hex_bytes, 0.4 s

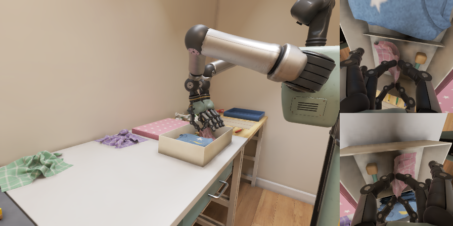R 230 266 1034, 16 96 -21, 82 -25 -51, 0, tips 0 -12 144, 23 78 145, 0 5 143, -23 78 145. L 177 265 957, 27 96 -6, -80 26 54, 0, tips 0 11 144, 23 -77 145, 0 -6 144, -23 -78 145. Base. Camera 352, 1 19 98, 100 -5 0

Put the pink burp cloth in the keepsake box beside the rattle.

8117A385681180080DFFF80080080080080080080080080080080080080C85C8587FB7F6804FFF800800800800800800800800800800800800800800800
